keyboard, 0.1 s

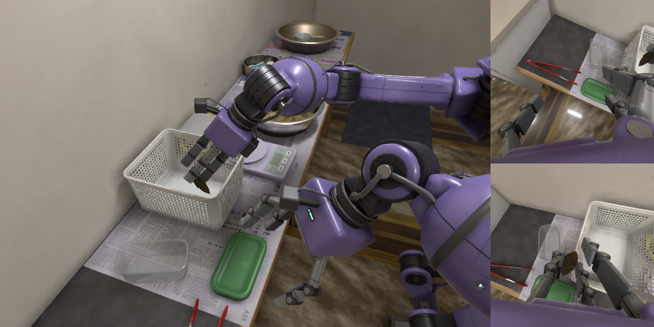R -115 495 560, -62 79 -2, 22 20 96, 27. L 33 463 307, -58 81 5, -23 -23 95, 115. Camera 722, -1 65 76, 100 1 0

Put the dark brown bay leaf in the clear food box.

R> a11 f8 s21 i1 q2 j1 x2 L> a9 f7 s3 i1 q2 l2
